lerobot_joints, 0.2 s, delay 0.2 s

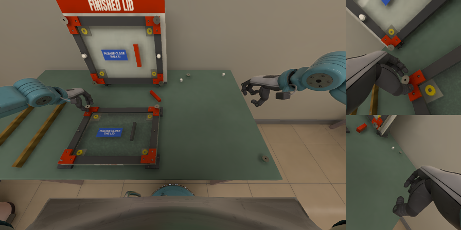R joints 62 75 -51 120 68 -63 26, 493 -317 140, 0 0 -100, 95 31 0, 19, tips 17 24 106, 17 71 108, 6 44 74. L joints 89 76 -99 103 54 -44 51, 531 427 49, 0 0 -100, -99 -12 0, 32, tips 15 -23 124, 24 -70 126, 6 -71 125. Torso joints 256. Base. Head 0 55. Camera 161 0 500, 57 0 -82, 0 -100 0
{"right_j1.pos": 62.0, "right_j2.pos": 74.5, "right_j3.pos": -50.9, "right_j4.pos": 119.7, "right_j5.pos": 67.5, "right_j6.pos": -63.2, "right_j7.pos": 26.1, "right_grip.pos": 19, "right_thumb_x.pos": 16.8, "right_thumb_y.pos": 23.5, "right_thumb_z.pos": 106.0, "right_index_x.pos": 16.8, "right_index_y.pos": 70.5, "right_index_z.pos": 107.7, "right_middle_x.pos": 6.4, "right_middle_y.pos": 43.6, "right_middle_z.pos": 74.3, "left_j1.pos": 89.2, "left_j2.pos": 76.2, "left_j3.pos": -98.6, "left_j4.pos": 102.6, "left_j5.pos": 53.5, "left_j6.pos": -44.2, "left_j7.pos": 51.1, "left_grip.pos": 34, "left_thumb_x.pos": 15.0, "left_thumb_y.pos": -23.3, "left_thumb_z.pos": 124.4, "left_index_x.pos": 23.6, "left_index_y.pos": -70.4, "left_index_z.pos": 125.8, "left_middle_x.pos": 6.1, "left_middle_y.pos": -70.9, "left_middle_z.pos": 125.4, "t1.pos": 256.4, "forward.pos": 0.0, "left.pos": 0.0, "turn_left.pos": 0.0, "pan.pos": -0.1, "tilt.pos": 55.1}

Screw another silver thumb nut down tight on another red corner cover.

{"right_j1.pos": 62.0, "right_j2.pos": 74.5, "right_j3.pos": -50.9, "right_j4.pos": 119.7, "right_j5.pos": 67.5, "right_j6.pos": -63.2, "right_j7.pos": 26.1, "right_grip.pos": 19, "right_thumb_x.pos": 16.7, "right_thumb_y.pos": 23.6, "right_thumb_z.pos": 105.9, "right_index_x.pos": 16.6, "right_index_y.pos": 71.1, "right_index_z.pos": 107.6, "right_middle_x.pos": 6.4, "right_middle_y.pos": 43.6, "right_middle_z.pos": 74.4, "left_j1.pos": 89.2, "left_j2.pos": 76.6, "left_j3.pos": -98.5, "left_j4.pos": 102.5, "left_j5.pos": 53.9, "left_j6.pos": -44.0, "left_j7.pos": 50.5, "left_grip.pos": 29, "left_thumb_x.pos": 15.1, "left_thumb_y.pos": -26.5, "left_thumb_z.pos": 124.4, "left_index_x.pos": 23.6, "left_index_y.pos": -66.4, "left_index_z.pos": 125.8, "left_middle_x.pos": 6.1, "left_middle_y.pos": -67.9, "left_middle_z.pos": 125.4, "t1.pos": 256.4, "forward.pos": 0.0, "left.pos": -0.1, "turn_left.pos": 0.0, "pan.pos": 0.1, "tilt.pos": 55.0}
